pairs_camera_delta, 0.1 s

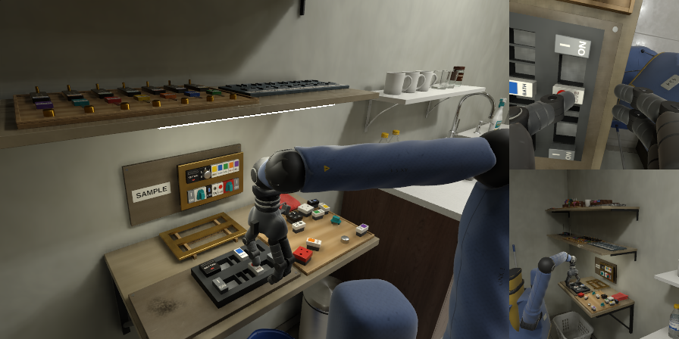R 29 254 793, -1 93 36, 68 27 -68, 50, tips 0 -37 175, 15 36 178, -15 36 178. Base. Camera 602, 2 -93 -38

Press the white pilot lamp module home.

position x=+2 y=+16 z=+5 rotation rx=-2.3 ry=+0.6 rz=-2.2 grip=+2 thumb thumb_x=+0 thumb_y=-2 thumb_z=+3 index index_x=+0 index_y=+0 index_z=+0 middle middle_x=+0 middle_y=+1 middle_z=+0 | base forward=+0 left=+0 turn_left=+0.0
